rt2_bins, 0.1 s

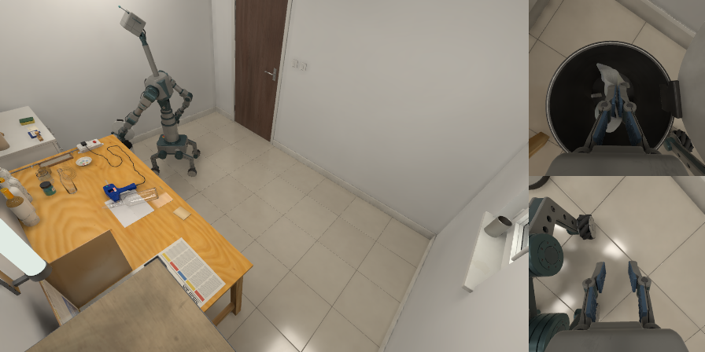R 63 -335 351, 42 0 -91, 1 -100 0, 38. L 578 88 377, 48 -15 -87, -27 -96 2, 3. Base. Camera -764 2519 2193, -11 -73 -68, -99 7 9

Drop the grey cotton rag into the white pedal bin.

0 128 128 128 128 128 128 155 128 128 128 128 126 128 142 128 128 128
